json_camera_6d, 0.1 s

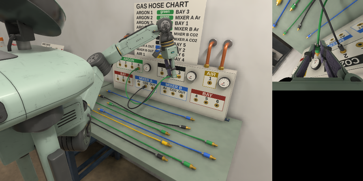R 192 -87 874, 25 89 37, -26 -31 91, 15. Base. Camera 519, -1 -91 -41
{"arm": {"position": [0.192, -0.087, 0.874], "rotation": [-0.931, 0.329, -0.159, -0.264, -0.306, 0.915], "gripper": 0.015}, "base": [0.000, 0.000, 0.000]}

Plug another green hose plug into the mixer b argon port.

{"arm": {"position": [0.139, -0.106, 0.892], "rotation": [-0.830, 0.412, -0.375, -0.481, -0.191, 0.856], "gripper": 0.000}, "base": [0.000, 0.000, 0.000]}
